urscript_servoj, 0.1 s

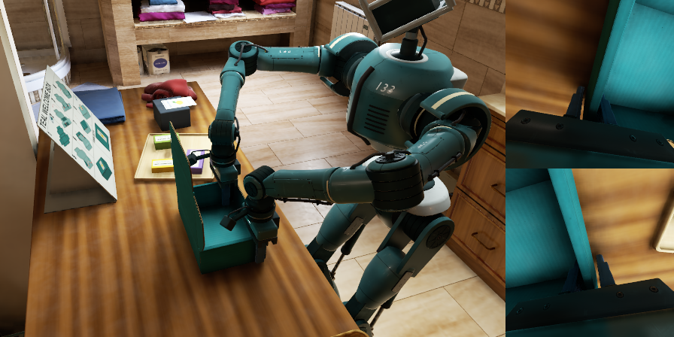R joints 92 23 -110 89 -87 71 -116, 479 -86 20, -1 0 -100, 1 -100 0, 25. L joints 99 33 -119 98 -85 65 -118, 467 151 21, 1 -1 -100, 1 -100 1, 23. Torso joints 405. Base. Camera 761 869 778, -30 -78 -55, -94 34 3
servoj([1.6105, 0.4079, -1.9195, 1.5550, -1.5224, 1.2421, -2.0241]) # right
rq_move(196) # right
servoj([1.7307, 0.5744, -2.0811, 1.7021, -1.4861, 1.1278, -2.0566]) # left
rq_move(202) # left
set_torso([0.405])
set_base([0.000, 0.000, 0.0000])

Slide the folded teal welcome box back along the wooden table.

servoj([1.6112, 0.4077, -1.9192, 1.5560, -1.5226, 1.2427, -2.0222]) # right
rq_move(191) # right
servoj([1.7326, 0.5729, -2.0802, 1.7000, -1.4817, 1.1349, -2.0622]) # left
rq_move(193) # left
